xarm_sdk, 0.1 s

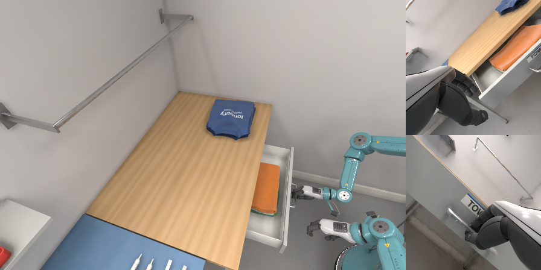R 589 -141 680, 63 0 -78, 78 0 63, 0, tips 16 44 123, 22 50 124, 7 46 123. L 525 117 859, 14 -1 -99, -99 5 -14, 44, tips 15 -17 124, 21 -76 125, 4 -76 125. Base. Camera 794 550 1730, 28 -66 -69, -94 -34 -6
right.set_servo_cartesian([589.2, -141.4, 679.9, 141.2, 0.0, 90.0])
right.set_gripper_position(0)
right.move_thumb(16.3, 43.7, 122.8)
right.move_index(21.5, 50.4, 123.9)
right.move_middle(6.8, 46.1, 123.2)
left.set_servo_cartesian([525.0, 117.2, 859.5, -171.8, 0.0, -92.9])
left.set_gripper_position(391)
left.move_thumb(15.3, -17.1, 124.3)
left.move_index(21.3, -76.5, 125.2)
left.move_middle(4.4, -76.0, 125.5)
base.move(0.0, 0.0, 0.0)

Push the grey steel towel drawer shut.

right.set_servo_cartesian([605.5, -140.8, 681.9, 141.2, 0.1, 90.0])
right.move_thumb(20.4, 75.3, 104.4)
right.move_index(18.6, 29.8, 112.8)
right.move_middle(4.7, 37.9, 117.8)
left.set_servo_cartesian([524.8, 117.4, 859.5, -171.8, 0.0, -92.9])
left.set_gripper_position(394)
left.move_thumb(15.4, -17.2, 124.3)
left.move_index(21.3, -76.4, 125.2)
left.move_middle(4.4, -75.9, 125.4)
base.move(0.2, -0.2, 0.0)
